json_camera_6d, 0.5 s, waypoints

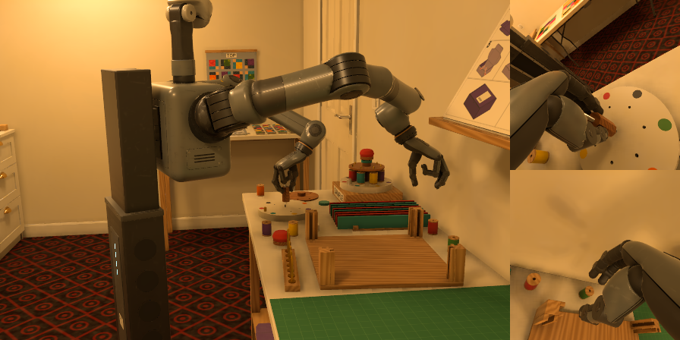R 489 34 1518, 2 98 21, 95 5 -32, 44, tips 16 17 124, 26 77 125, 6 77 125, -13 40 67. L 106 63 1848, 2 98 22, 96 -8 26, 18, tips 17 -28 124, 25 -63 125, 6 -63 125, -14 -42 56. Base. Camera 560, -2 -98 -22
{"right": {"position": [0.489, 0.034, 1.518], "rotation": [0.326, -0.209, 0.922, 0.945, 0.051, -0.323], "gripper": 0.044, "thumb": [0.016, 0.017, 0.124], "index": [0.026, 0.077, 0.125], "middle": [0.006, 0.077, 0.125], "ring": [-0.013, 0.040, 0.067]}, "left": {"position": [0.106, 0.063, 1.848], "rotation": [-0.275, -0.202, 0.940, 0.961, -0.082, 0.263], "gripper": 0.018, "thumb": [0.017, -0.028, 0.124], "index": [0.025, -0.063, 0.125], "middle": [0.006, -0.063, 0.125], "ring": [-0.014, -0.042, 0.056]}, "base": [0.000, 0.000, 0.000]}

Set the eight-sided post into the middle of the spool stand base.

{"right": {"position": [0.489, 0.034, 1.518], "rotation": [0.326, -0.209, 0.922, 0.945, 0.051, -0.323], "gripper": 0.044, "thumb": [0.017, 0.016, 0.124], "index": [0.027, 0.077, 0.125], "middle": [0.006, 0.078, 0.125], "ring": [-0.013, 0.040, 0.066]}, "left": {"position": [0.104, 0.074, 1.852], "rotation": [-0.282, -0.222, 0.933, 0.959, -0.063, 0.275], "gripper": 0.003, "thumb": [0.019, -0.048, 0.119], "index": [0.024, -0.052, 0.122], "middle": [0.006, -0.054, 0.122], "ring": [-0.013, -0.042, 0.057]}, "base": [0.000, 0.000, 0.000]}
